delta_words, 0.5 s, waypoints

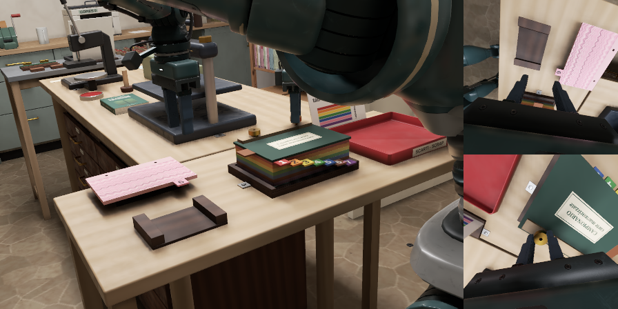R 130 315 1082, -1 100 1, -21 1 -98, 25. L -116 242 836, 0 100 0, -52 0 85, 50. Base. Camera 423, -3 35 94, 100 8 0

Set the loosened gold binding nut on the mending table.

R left 1 up 21 away 1 cw 4 close 9 L right 0 B500500500
